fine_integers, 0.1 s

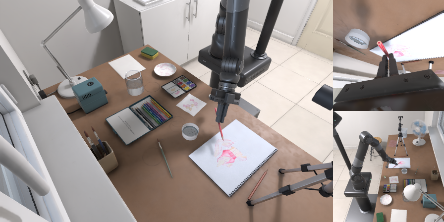R 459 333 84, 52 34 -78, -80 51 -31, 7. Camera 962 636 754, -40 -53 -74, -78 63 -3
45881,33264,8418,-12900,21044,228,658

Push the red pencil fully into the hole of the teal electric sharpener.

49576,27617,10708,-14752,20181,-1757,15
